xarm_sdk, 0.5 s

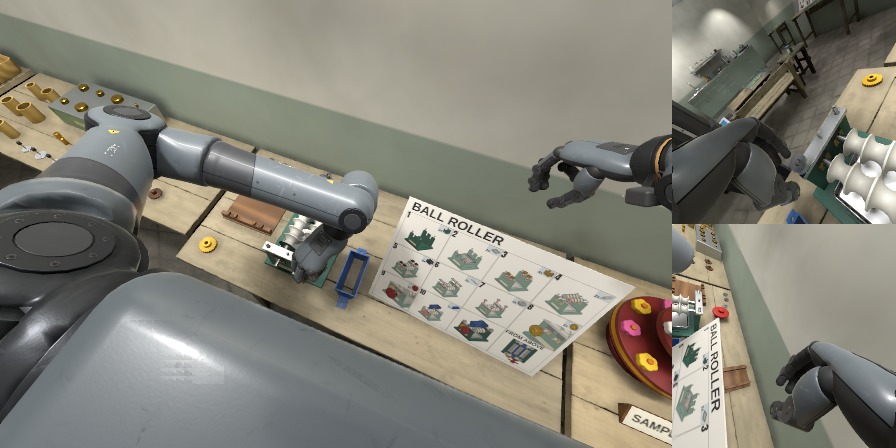R 521 -216 1148, 0 -1 -100, 78 62 0, 21, tips 17 28 123, 25 66 125, 6 65 125, -13 40 67. L 311 158 951, 2 1 -100, 90 -43 1, 34, tips 17 -22 124, 26 -72 124, 6 -72 125, -13 -40 67. Base. Head 22 60. Camera 112 22 1546, 46 19 -87, 37 -93 0
right.set_servo_cartesian([521.4, -216.4, 1147.7, -179.9, 0.6, 128.7])
right.set_gripper_position(188)
right.move_thumb(17.1, 28.1, 123.2)
right.move_index(25.3, 66.3, 124.8)
right.move_middle(5.6, 65.4, 124.7)
right.move_ring(-13.1, 40.3, 66.7)
left.set_servo_cartesian([311.4, 157.8, 950.7, 179.4, -1.0, 64.3])
left.set_gripper_position(302)
left.move_thumb(17.1, -21.8, 123.7)
left.move_index(25.8, -72.4, 124.5)
left.move_middle(5.6, -72.4, 124.7)
left.move_ring(-13.1, -40.2, 66.8)
base.move(0.0, 0.0, 0.0)
head.move(21.7, 60.2)

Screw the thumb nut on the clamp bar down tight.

right.set_servo_cartesian([521.3, -214.8, 1148.0, -179.8, 0.6, 128.7])
right.set_gripper_position(190)
right.move_thumb(17.2, 28.1, 123.2)
right.move_index(25.1, 66.4, 124.8)
right.move_middle(5.6, 65.5, 124.7)
right.move_ring(-13.2, 40.4, 66.3)
left.set_servo_cartesian([318.4, 176.7, 943.3, 179.4, -0.3, 69.3])
left.set_gripper_position(282)
left.move_thumb(17.0, -22.6, 123.7)
left.move_index(25.8, -70.4, 124.5)
left.move_middle(5.6, -70.4, 124.7)
left.move_ring(-13.3, -41.0, 66.4)
